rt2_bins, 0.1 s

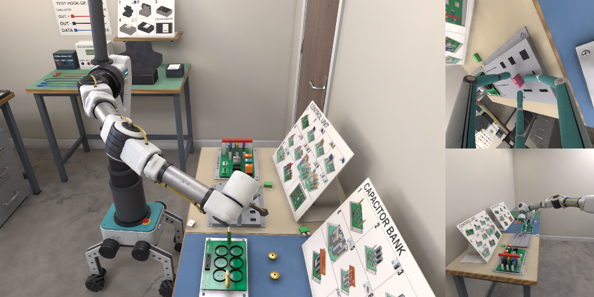R 599 -441 35, -5 63 -78, -84 -45 -30, 40, tips 0 -31 199, 15 9 197, -27 16 200. Base. Camera 651 -1330 799, -10 86 -51, 99 10 -2

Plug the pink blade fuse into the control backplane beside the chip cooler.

0 128 128 136 127 126 130 183 128 128 128 130 129 129 128 128 128 128 128 128
